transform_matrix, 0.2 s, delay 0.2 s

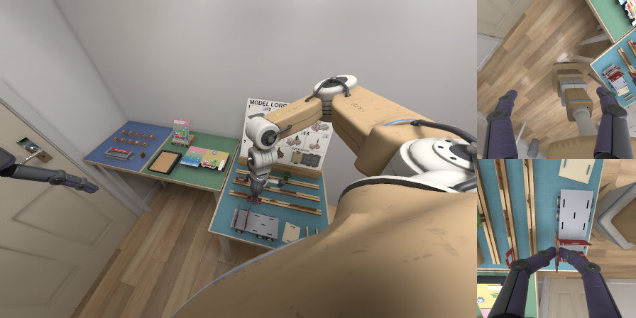R 285 -279 1003, -1 1 -100, -64 77 2, 0, tips 0 -7 145, 0 8 146. L 376 161 1306, 0 0 -100, 0 -100 0, 126, tips 0 75 146, 0 -74 147. Base. Head -36 48. Camera 80 -48 1568, 54 -39 -75, -59 -81 0
right matrix: -0.766 -0.643 -0.011 0.285 -0.643 0.766 0.013 -0.279 0.000 0.017 -1.000 1.003; gripper: 0.000; thumb: 0.000 -0.007 0.145; index: 0.000 0.008 0.146
left matrix: 1.000 0.000 -0.001 0.376 0.000 -1.000 0.002 0.161 -0.001 -0.002 -1.000 1.306; gripper: 0.126; thumb: 0.000 0.075 0.146; index: 0.000 -0.074 0.147
base: 0.000 0.000 0.000
head: -0.627 0.838

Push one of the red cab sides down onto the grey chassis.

right matrix: -0.766 -0.643 -0.014 0.302 -0.643 0.766 0.025 -0.236 -0.005 0.028 -1.000 0.996; thumb: 0.000 0.005 0.140; index: 0.000 -0.010 0.137
left matrix: 1.000 0.000 -0.001 0.376 0.000 -1.000 0.000 0.163 -0.001 0.000 -1.000 1.306
head: -0.626 0.838
